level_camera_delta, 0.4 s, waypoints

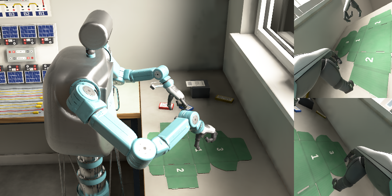R 249 980 1330, 4 100 5, 87 -6 48, 40, tips 16 6 121, 16 80 112, 6 43 74. L 145 999 1677, 5 100 -6, -83 7 56, 41, tips 16 -6 121, 16 -80 112, 6 -44 74. Base. Camera 1898, -1 48 88, 100 2 0

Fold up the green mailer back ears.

R498542470504447495494t500506490i500498496m500500500 L572538433495552493493t500494490i500502496m500500501
